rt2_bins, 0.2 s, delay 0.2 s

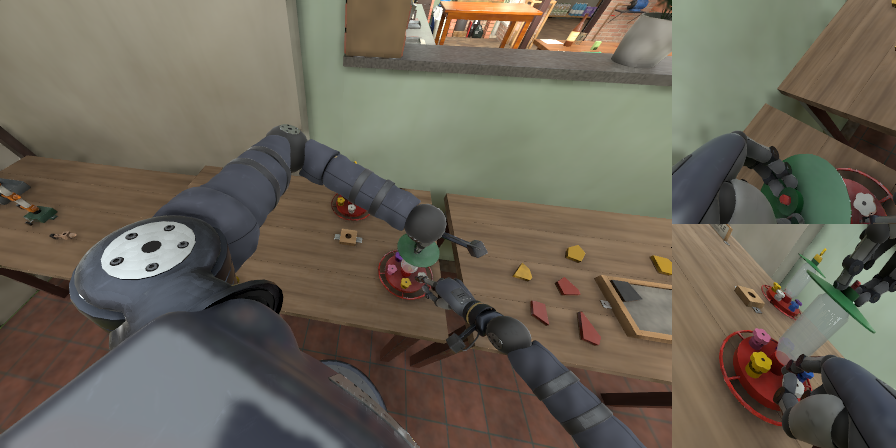R 475 -6 844, 12 23 -97, 46 85 26, 0, tips 33 78 94, 29 110 122, 5 40 64, -10 38 58, -22 37 54. L 513 95 984, 0 0 -100, -99 -15 0, 22, tips 14 -25 124, 24 -62 125, 6 -63 125, -10 -43 56, -22 -42 51. Base. Head 41 52. Camera 107 49 1505, 46 41 -79, 66 -75 0

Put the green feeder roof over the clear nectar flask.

0 128 128 128 128 128 128 255 128 128 128 128 128 128 128 128 128 128 128 128 128 128 128 128 128 128 128 128 128 164 129 128 128 128 128 128 128 127 128 128 129 131 128 129 130 128 128 128 128 128
